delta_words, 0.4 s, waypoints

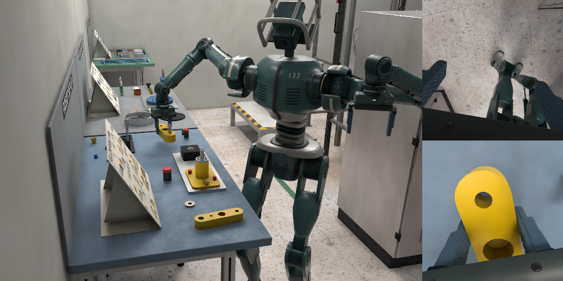R -233 685 1964, 0 100 1, 91 0 42, 52. L 505 439 1265, 0 100 0, -98 0 20, 110. Base. Camera 1608, 0 35 94, 100 0 0

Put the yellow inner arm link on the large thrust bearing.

R right 19 up 22 near 72 tipnear 1 ccw 33 close 10 L right 0
